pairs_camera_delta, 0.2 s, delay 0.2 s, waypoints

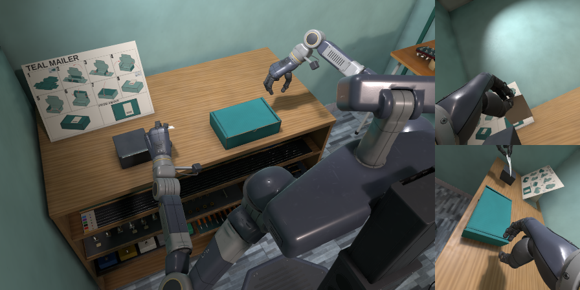R 238 -218 1367, -1 66 75, -99 11 -11, 33, tips 15 23 124, 24 71 125, 6 71 125, -10 40 66, -21 39 59. L -182 -53 1164, -12 -38 92, 18 90 40, 0, tips 16 -41 123, 25 -50 124, 5 -50 125, -10 -43 56, -22 -42 51. Base. Camera 1839, 1 -66 -75

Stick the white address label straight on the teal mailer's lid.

R: position x=+0 y=+0 z=+0 grip=-1 thumb thumb_x=+0 thumb_y=+0 thumb_z=+0 index index_x=+0 index_y=+0 index_z=+0 middle middle_x=+0 middle_y=+0 middle_z=+0 ring ring_x=+0 ring_y=+0 ring_z=+0 little little_x=+1 little_y=+0 little_z=+0 | L: position x=+47 y=-16 z=+16 rotation rx=-1.3 ry=+0.5 rz=-0.5 thumb thumb_x=+2 thumb_y=-20 thumb_z=-9 index index_x=-5 index_y=+11 index_z=-5 middle middle_x=+0 middle_y=+12 middle_z=-7 ring ring_x=+0 ring_y=+1 ring_z=+0 little little_x=+1 little_y=+1 little_z=+1 | base forward=+0 left=-1 turn_left=+0.0
